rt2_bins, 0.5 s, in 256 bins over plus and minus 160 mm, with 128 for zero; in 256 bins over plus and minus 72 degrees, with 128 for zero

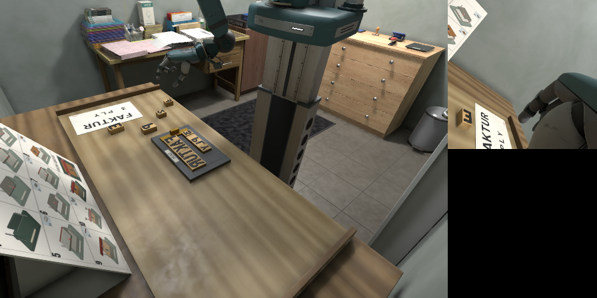R 396 -225 179, 40 -31 -86, 72 -48 50, 30, tips 15 16 125, 15 78 126, 7 44 74. Camera 894 470 534, -60 -51 -62, -67 74 4

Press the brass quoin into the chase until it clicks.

0 128 127 128 128 128 128 178 128 128 128 128 128 128 128 128 128
